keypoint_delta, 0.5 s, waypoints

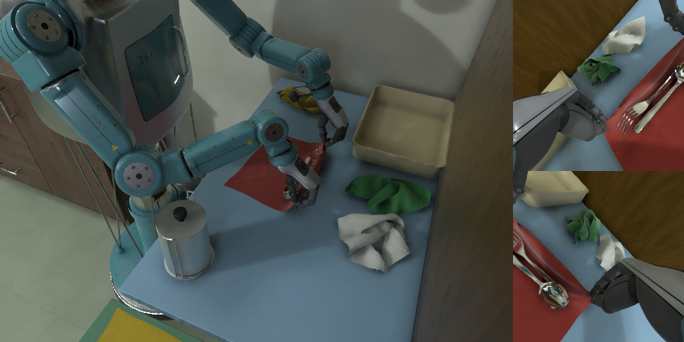R 96 725 650, -16 99 6, 91 17 -37, 0, tips 14 45 122, 20 55 125, 4 54 124. L 197 725 873, -15 98 10, -85 -18 50, 0, tips 15 -45 123, 22 -57 125, 4 -54 124. Base. Camera 1582, 0 70 72, 100 0 0

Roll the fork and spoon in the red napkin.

R500500500t504519491i499484493m500495498 Lt502479490i498516494m500507497 B500500500
